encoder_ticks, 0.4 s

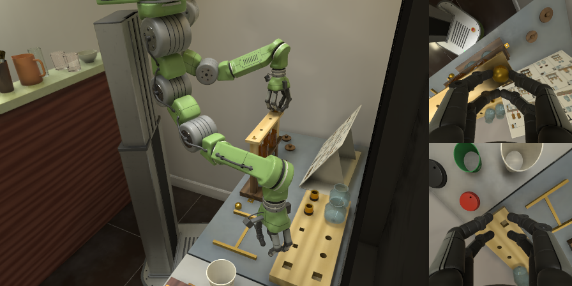R joints 46 -5 38 64 139 120 -26, 370 -502 153, 0 0 -100, -48 88 0, 24, tips 19 -20 146, 18 20 147, -18 20 146, -18 -20 147. L joints -4 -24 71 64 129 141 -18, 466 152 276, 3 -6 -100, 86 51 0, 23, tips 18 19 146, 18 -20 147, -18 -6 142, -18 6 142. Torso joints 835. Base. Camera 277 -1140 878, -7 86 -51, 100 5 -6
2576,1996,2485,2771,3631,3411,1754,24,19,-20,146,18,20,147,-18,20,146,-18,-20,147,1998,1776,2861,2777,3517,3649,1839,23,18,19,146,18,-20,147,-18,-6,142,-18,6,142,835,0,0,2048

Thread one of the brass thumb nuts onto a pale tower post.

2576,2008,2456,2790,3628,3415,1752,23,18,-20,146,18,20,147,-18,20,146,-18,-20,147,1998,1714,2997,2641,3549,3610,1252,8,18,5,141,18,1,139,-18,0,139,-18,1,139,838,0,0,2048
